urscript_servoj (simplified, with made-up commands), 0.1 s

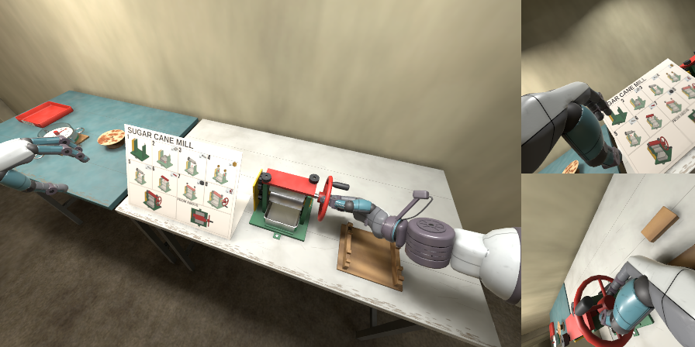R joints 52 81 -72 130 165 13 26, 536 -199 144, 35 94 -3, 65 -26 -71, 13, tips 20 34 152, 23 80 155, 9 56 79. L joints 106 107 -102 117 151 -22 -73, 540 500 263, 45 -29 -85, -72 45 -53, 71, tips 21 -12 153, 34 -104 155, 9 -104 154. Torso joints 509. Base. Head 0 48. Camera 176 0 658, 67 0 -74, 0 -100 0
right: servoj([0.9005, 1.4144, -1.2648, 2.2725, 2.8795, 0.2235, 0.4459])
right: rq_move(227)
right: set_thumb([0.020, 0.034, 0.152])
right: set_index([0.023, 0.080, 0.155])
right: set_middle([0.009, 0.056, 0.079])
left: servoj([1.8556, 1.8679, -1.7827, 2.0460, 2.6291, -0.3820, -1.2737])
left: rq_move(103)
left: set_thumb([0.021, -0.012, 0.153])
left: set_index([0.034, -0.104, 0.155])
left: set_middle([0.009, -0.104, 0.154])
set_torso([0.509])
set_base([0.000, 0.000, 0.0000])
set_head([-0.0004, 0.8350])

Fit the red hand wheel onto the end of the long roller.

right: servoj([0.9033, 1.4167, -1.2666, 2.2764, 2.8772, 0.2225, 0.4495])
right: rq_move(255)
right: set_thumb([0.026, 0.070, 0.138])
right: set_index([0.031, 0.041, 0.137])
right: set_middle([0.009, 0.055, 0.080])
left: servoj([1.8570, 1.8694, -1.7857, 2.0461, 2.6309, -0.3827, -1.2768])
left: rq_move(102)
set_base([0.000, 0.000, 0.0004])
